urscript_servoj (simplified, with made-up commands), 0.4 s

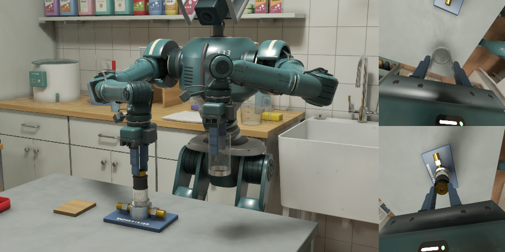R joints 78 7 -78 66 -105 94 149, 536 -9 151, 1 0 -100, -100 4 -1, 28. L joints 82 40 -71 90 -97 104 145, 507 210 227, -1 1 -100, -99 -12 0, 56. Torso joints 442. Base. Camera 1613 688 528, -87 -44 -20, -45 89 0
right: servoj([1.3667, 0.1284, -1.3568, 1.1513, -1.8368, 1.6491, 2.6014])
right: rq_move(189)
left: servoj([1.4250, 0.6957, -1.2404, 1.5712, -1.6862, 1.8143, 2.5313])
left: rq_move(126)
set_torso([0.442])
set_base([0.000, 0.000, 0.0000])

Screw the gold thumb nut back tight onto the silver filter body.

right: servoj([1.3636, 0.1279, -1.3584, 1.1509, -1.8361, 1.6546, 2.6228])
right: rq_move(164)
left: servoj([1.4259, 0.6953, -1.2401, 1.5714, -1.6859, 1.8153, 2.5319])
left: rq_move(149)
set_base([0.000, 0.000, 0.0002])
